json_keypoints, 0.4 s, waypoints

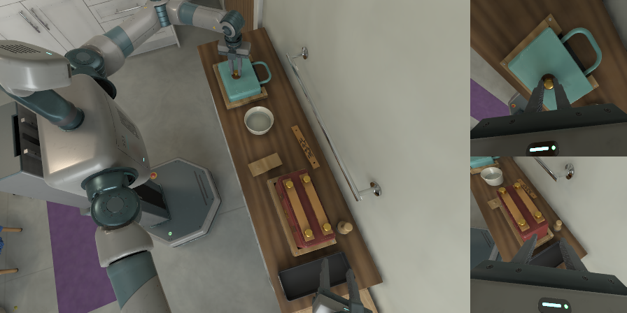R 560 -597 229, 46 45 -77, 71 -71 0, 60. L 590 285 93, 0 0 -100, 81 -59 0, 24. Base. Camera 356 -437 1015, 7 34 -94, 93 -37 -6
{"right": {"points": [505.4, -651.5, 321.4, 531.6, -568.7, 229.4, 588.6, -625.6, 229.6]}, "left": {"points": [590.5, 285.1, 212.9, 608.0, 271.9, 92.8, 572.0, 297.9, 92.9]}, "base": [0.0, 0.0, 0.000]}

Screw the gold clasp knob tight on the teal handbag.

{"right": {"points": [505.6, -651.2, 321.5, 531.8, -568.5, 229.4, 588.7, -625.3, 229.7]}, "left": {"points": [590.7, 284.8, 212.4, 589.3, 275.2, 92.4, 591.1, 295.1, 92.4]}}
